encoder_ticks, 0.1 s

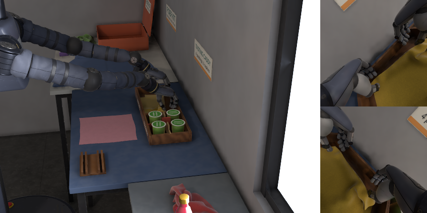R joints 66 -3 -84 34 35 -37 50, 747 15 42, 17 3 -99, 97 17 17, 22, tips 15 28 125, 21 65 125, 4 65 126, -13 66 122, -28 68 109. L joints 59 20 -61 42 63 -32 -7, 763 191 43, 16 -6 -98, -92 34 -18, 22, tips 15 -28 124, 21 -66 125, 4 -65 126, -13 -66 122, -27 -68 109. Torso joints 721. Base. Camera 244 -1779 960, 23 87 -44, 97 -26 -1
2798,2018,1092,2434,2446,1632,2615,22,15,28,125,21,65,125,4,65,126,-13,66,122,-28,68,109,2717,2280,1356,2523,2767,1682,1974,22,15,-28,124,21,-66,125,4,-65,126,-13,-66,122,-27,-68,109,721,0,0,2048

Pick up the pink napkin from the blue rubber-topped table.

2809,2038,1098,2480,2443,1602,2623,22,14,29,124,21,65,126,4,65,125,-13,66,122,-28,67,109,2725,2295,1356,2556,2751,1662,2002,22,15,-28,125,21,-66,125,4,-65,126,-13,-66,122,-28,-68,110,721,0,0,2048
